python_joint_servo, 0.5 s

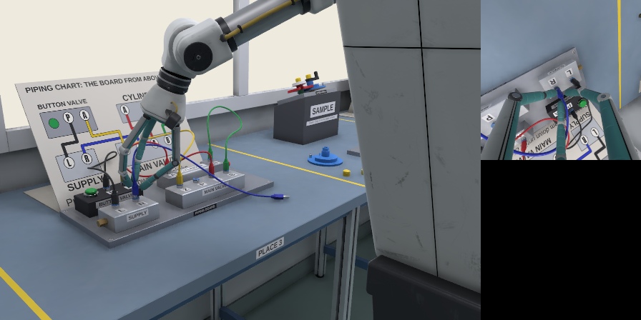R joints 100 39 -122 100 81 -42 27, 684 -131 891, 30 24 -92, 72 58 39, 19, tips 0 -15 199, 14 8 199, -14 8 200. Torso joints 389. Base. Camera -70 268 1187, 71 -64 -29, -67 -75 1
arm.servo_j([1.744, 0.684, -2.127, 1.751, 1.405, -0.732, 0.476])
arm.gripper.move(0.019)
arm.move_thumb(0.000, -0.015, 0.199)
arm.move_index(0.014, 0.008, 0.199)
arm.move_middle(-0.014, 0.008, 0.200)
torso.move(0.389)
base.move(0.000, 0.000, 0.000)

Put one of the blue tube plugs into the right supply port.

arm.servo_j([1.744, 0.682, -2.127, 1.749, 1.407, -0.734, 0.476])
arm.gripper.move(0.008)
arm.move_thumb(0.000, -0.009, 0.199)
arm.move_index(0.009, 0.006, 0.199)
arm.move_middle(-0.009, 0.005, 0.199)
